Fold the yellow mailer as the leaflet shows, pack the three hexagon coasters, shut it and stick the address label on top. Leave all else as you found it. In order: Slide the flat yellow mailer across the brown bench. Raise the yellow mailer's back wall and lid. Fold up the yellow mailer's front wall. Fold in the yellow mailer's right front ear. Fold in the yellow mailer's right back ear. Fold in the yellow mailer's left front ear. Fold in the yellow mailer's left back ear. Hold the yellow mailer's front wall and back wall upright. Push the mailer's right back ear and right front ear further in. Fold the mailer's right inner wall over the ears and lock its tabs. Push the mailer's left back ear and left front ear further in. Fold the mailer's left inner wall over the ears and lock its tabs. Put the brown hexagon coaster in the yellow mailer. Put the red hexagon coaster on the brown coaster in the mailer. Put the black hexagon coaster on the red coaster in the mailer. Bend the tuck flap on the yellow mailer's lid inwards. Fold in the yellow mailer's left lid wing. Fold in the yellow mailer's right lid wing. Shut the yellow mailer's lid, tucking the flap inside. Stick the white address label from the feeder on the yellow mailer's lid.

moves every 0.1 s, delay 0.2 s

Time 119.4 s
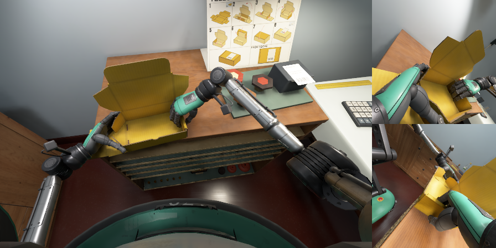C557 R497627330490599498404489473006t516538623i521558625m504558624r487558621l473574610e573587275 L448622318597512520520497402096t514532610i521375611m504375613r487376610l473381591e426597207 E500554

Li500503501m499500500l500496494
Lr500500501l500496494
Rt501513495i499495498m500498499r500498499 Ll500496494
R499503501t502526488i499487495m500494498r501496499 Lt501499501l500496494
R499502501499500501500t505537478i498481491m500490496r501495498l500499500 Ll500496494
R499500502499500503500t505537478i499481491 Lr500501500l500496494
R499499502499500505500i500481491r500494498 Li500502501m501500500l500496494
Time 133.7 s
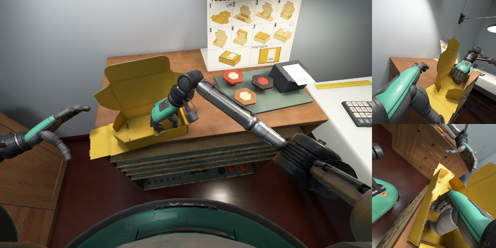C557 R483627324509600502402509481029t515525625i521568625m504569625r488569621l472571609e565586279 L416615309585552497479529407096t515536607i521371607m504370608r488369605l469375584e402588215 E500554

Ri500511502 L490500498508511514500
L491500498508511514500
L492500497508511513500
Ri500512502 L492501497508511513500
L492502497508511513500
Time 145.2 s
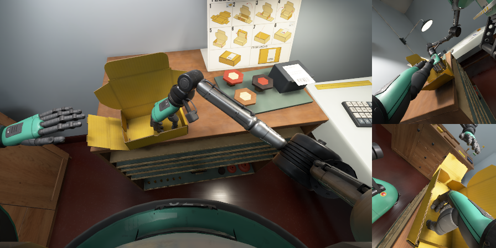C557 R483627325509600502402509482029t515525625i521569625m505569625r488569621l472571609e565586278 L409611303554582520423557472030t556397574i527357597m504346601r482355597l460377585e394581214 E500554

Ri500510502 L499500501499500500500
hold
L500501501
Lt510507505i499505506m500502503r500500501
Lt522532521i497512513m500513512r501506506l501501502
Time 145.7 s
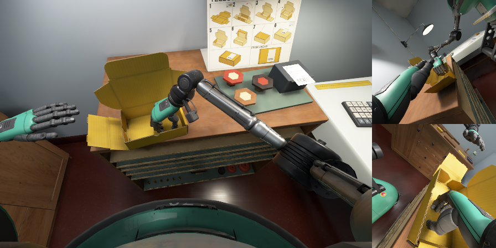C557 R483627325509600502402509482029t515525625i521569625m505569625r488569621l472571609e565586279 L408609304556581519423559474030t556397574i527357597m504347602r482355597l460377585e393580217 E500554

Lt514562538i495527522m500525518r503515514l503503505
Lt480585545i496527520m500538519r504524518l507510512
Lt442586530m500534512r504526515l510516515
Ri500511502 Lt446556512i499514506m500521505r502520510l508512510
Lt466530499r501514506
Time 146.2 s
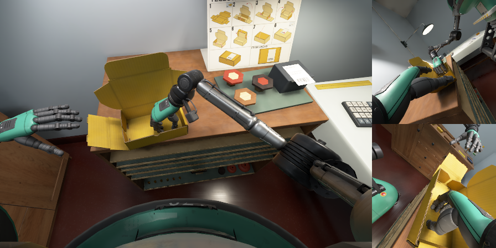C557 R483627325509600502402509482029t515525625i521569625m505569625r488569621l472571609e565586278 L408609303556581519423559474072t563469619i522384620m504380623r486374614l465384593e393580217 E500554

Lt488511497l502504503
L499502501t495497500i500502501m500503500r500507501l502504503
L495513500t498488501i500506500m500509500r500510500l502508505
L492524500t499488501i500509500m500512500r500512500l501509505
L496528502t500488500i500510499m500512500r500512500l500509504
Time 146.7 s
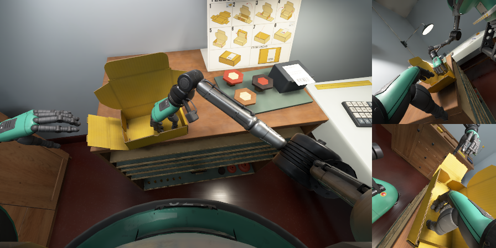C557 R483627325508600502402509482029t515525625i521569626m505569625r488569621l472571609e565586279 L408609303556581519423559474096t516508624i521399626m504395625r487395622l472396602e393580217 E500554

L504524504t500489500i500510500m500512500r500512500l500510504
Ri500511502 L515516506t500489500i500511500m500512500r500511500l500509503e503504501
L524508509500500500500t500495500i500512500m500512500r500512500l501510502
L532499511500500498500t500496500i500504500m500505500r500505500
L537492513501500496500t500497500i500504500m500505500r500505500l500504500
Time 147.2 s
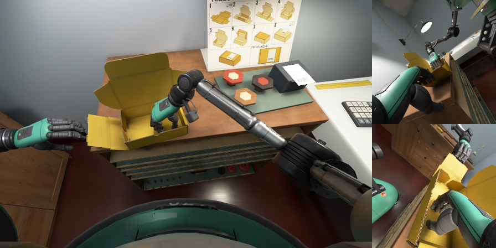C557 R483627325508600502402509482029t515525625i521568626m505569625r488569621l472571609e565586279 L412621305556581519423559474056t515489625i521418626m504417625r487416622l472413609e395583219 E500554

L540489514502500494500m500503500r500503500l500503500
L541489514503500492500t500497500
L539491513504500490500t500496500i500503500
L535495512504500488500t501486498i500508499m500504499
L529499511503500489500t500499500i500500499m500499500
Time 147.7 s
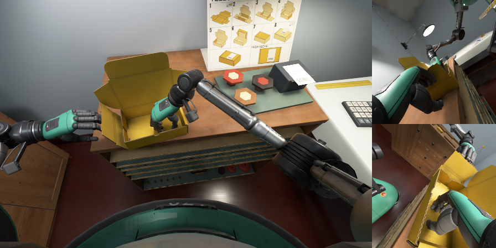C557 R483627325509600502402509482029t515525625i521568626m505569625r488569621l472571609e565585279 L431616311563575521429567477048t515485625i521422626m504422625r488421622l473419610e400587220 E500554

L523502509503500490500i500497500
L518503507502500493500
Ri500512501 L516504506501500496500i500494501m499497501e507504503
L515506506i500494501m499498501
L512508505t500501500i500495501
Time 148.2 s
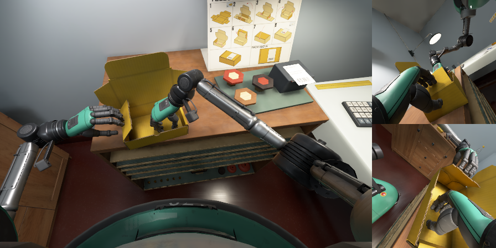C557 R483627325509600502402509482029t515525625i521568626m505569625r488569621l472571609e565586279 L444615316575562524441579480044t515483625i521426625m504422625r488422622l473419610e409594223 E500554

L510509504498499505500i500499500
L508508504497499510500i500501500
L507508503496500512500
L507507503496500511500i500501500m501500500
L506507503496500511500m501501500
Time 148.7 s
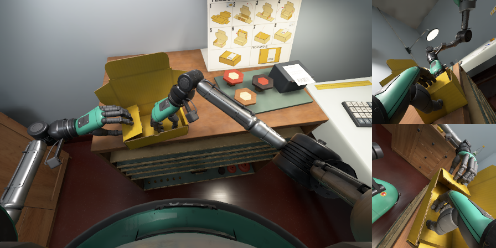C557 R484627325509600502402509482029t515525625i521568625m505569625r488569621l472571609e566586279 L449618318569568524435573478048t515484624i521421626m503421625r488422622l473419610e409594224 E500554

L506507502496500511500t500499500i500501500
Ri501512502 L507510502495500513500
L506514502495500514500t500495500i500503500r500505500l500503500
L504518502496500511500t501491499i500504499m500501499l500506500
L501519502497500507500
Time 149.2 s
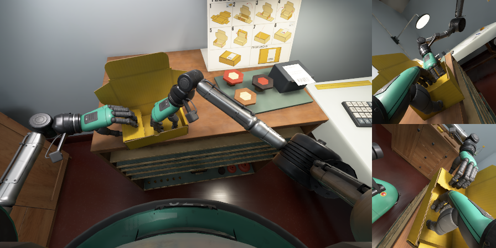C557 R483627325509600502402509482029t515525625i521568625m505569625r488569621l472571609e565586279 L450622318553583518421556474050t514487624i521422626m504422625r488422622l473419610e404591224 E500554

L500515501i500502500m500501500
hold
Lt501495500
Li500502500
R501506500t500497500i500515502m499503500r500503500l500503500 L502504501499500501500r500502499
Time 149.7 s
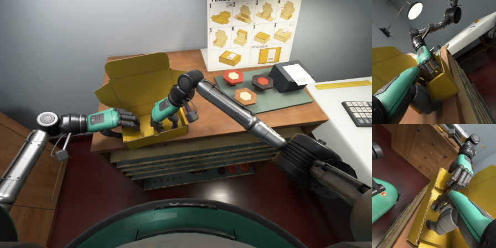C557 R483627325509600502402509482029t515525625i521569625m505569625r488569621l472571609e565586279 L450627318545588515417548472044t515483624i521424625m504423625r488425622l473425610e402590226 E500554

R501492500t500492500i500522501m499509500r500508500l500508500 L501505500498500505500
R501476502500500499500t500487500i500530499m500514500r500513500l501512500 L500505500497500509500
R501458509500500504500t500483500i500522497m500516500r500515500l500516500 L499505500496500511500t501494500i500504500m500503500r500501500l500502500
R504451515498501508500t500482500i500508499m500517500r500517500l500516498 L498504500496500512500i500505499l500503500
R518458516498502507500t500482500i500504500m500517500r500516500l500515495 L497503499496499512500t500497500i500505499m500503499l500503500
R534470514499503504500t500483499i500506500m500517500r500515500l500511495 L497503499496499512500t499497500i500506499m500503500l500503500
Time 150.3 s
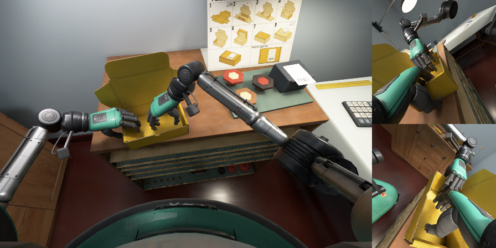C557 R484618325507600502402508482062t515512625i521596625m504582625r488582621l472585609e566583280 L450628317536593512412538471039t516479624i521425625m504424625r488426621l473425610e400588226 E500554

R547482513500505502500l500508496 L497503499496500512500t500494499m500503500
R553489512500506501500i500503500r500507500l499507497 L497503500496500512500t500493499i500505500m500503500l500502500
R555495512499506500500r500504500 L497503500496500512500t500493499i500505500m500503500l500503500
R555497513499506499500l500502499 L498502499496500510500t500493498i500506499m500504499r500501500
R555498515499506499500 L498501499499500503500t500492498i499508498m500504499l500503500
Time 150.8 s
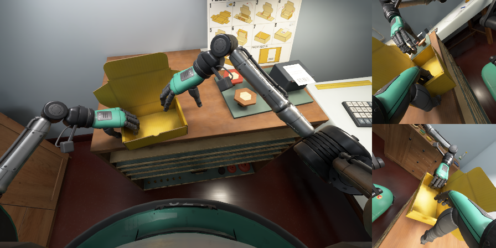C557 R501603333499600501401499488096t515490624i521605624m504604625r488603622l472602604e578580280 L447629317515599505406516469028t516472623i521430625m504428625r488427621l473429610e395584230 E500554

R555498515500505499500 L497501499501500496500t500491498i499509498m500505499
R555498515500505500500 L498501499503500492500t501489498r500501500
R554498516500506500500 L498500499503500491500t501488497i500509499
R554500518500509499500 L499499500503500490500t501487496i500509498m500504499r500501500l500502499
R552501519500511499500 L499499500503500491500t501486496i500511498m500505499r500501500
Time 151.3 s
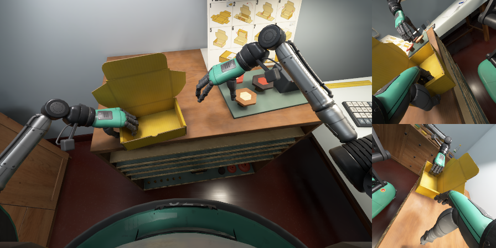C557 R529602340500600500400500498096t515490624i521604625m504604625r487605622l472604603e592577274 L446630317513599504406513469024t515471623i521433625m504431625r488428621l472433610e395584230 E500554

R544502521499513499500 L499499500502500494500t501485496i500512497m500506499r500501500
R534502521500514500500 Lt501484495i500513496r500502500
R524502519500513500500 Lt501482494i499514496m500507498
R517502516500510499500 Lt502480494i499515496r500502500
R509501510500506499500
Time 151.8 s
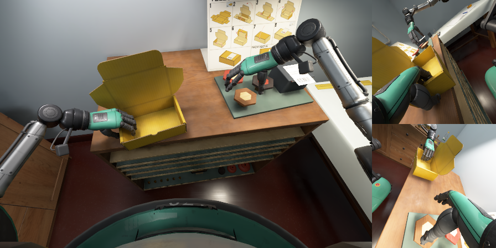C557 R553602350499600500402500518096t515490624i521604625m504604625r487605622l472604603e599573271 L446629317524597508408526469022t516469623i521433625m504432625r488430621l472434609e396585228 E500554

Lt502478492i500516495m500508497r500502500
hold
L500499500t502477491i499518494m500509497r500502500
hold
Lt501478491i499517494m500508497r500502500
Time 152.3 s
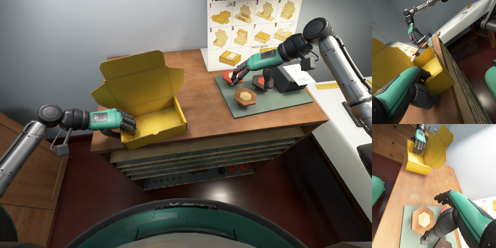C557 R558602354500600500404500528096t515490624i521604625m504604625r487605622l472604603e599572272 L447629317524597508408526469017t516466623i521435625m504434625r488433621l472434609e396585228 E500554

R500499499 L500499499t502478491i500517494r500503500l500501500
R501499498 Lt502477490i500517494m501507498
Lt502478490i500517494m501507498r500503499
Lt502480491i499517494m500507498r500503499l500502500
Lt502479490i499518493m500508497
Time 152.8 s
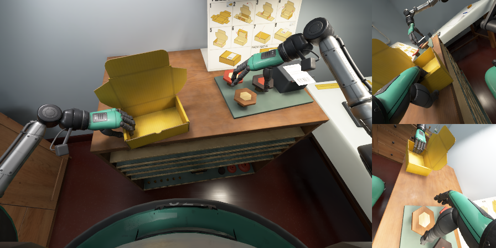C557 R558602354500600500404500528096t515490624i521604625m504604625r487605622l472604603e600572272 L447629316524597508408526469004t516459621i521441624m504440623r488436621l472435609e396585227 E500554

Lt502476489i498519492m500508497l501502500
L500500500499501499500t502477489i499518493r500501500
L500500500497501497500t501483493i499514495m500506498
L499501501495502494500t500489496i500512496m500505498r500500501
L499502501494502492500t500492498i499510497m500504499l499500500
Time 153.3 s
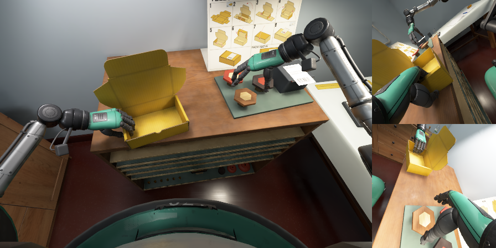C557 R558602354500600500404500528096t515490624i521604625m504604625r487605622l472604603e600572271 L447629316525597506408526470004t516459621i521441625m504440624r488439620l473437609e396585228 E500554

L498503501494503490500t500494498i499508497m501503499
L498504501494504487500t500495499i499507498m501502500
L497503501496503486500t499496499m500501500
L498503501498503486500t499497499l501500500
L498503500500502488500t499498499i500506497
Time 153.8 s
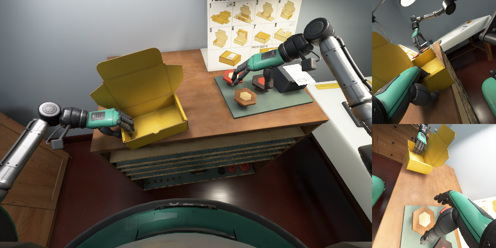C557 R558602354500600500404500528096t515490624i521604625m504604625r487605622l472604603e600572272 L446630317542591496413539471005t516461623i521441625m504441624r488439621l472437609e399588234 E500554

L499504500501501491500
L499504500501500494500t499499500i500506498l500499500
hold
Li500506498
Lt499500500
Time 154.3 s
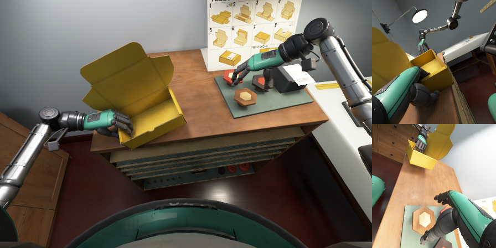C557 R558602354500600500404500528096t515490624i521604625m504604625r487605622l472604603e600572272 L446630317556583496420553474006t516461622i521441625m504441624r488439621l473436609e402590235 E500554

hold
hold
L501505500500500498500i499505499
L500506500500500497500t499501501i499504499m500500499
L500507500500500497500
L500507500500500497500i500505498
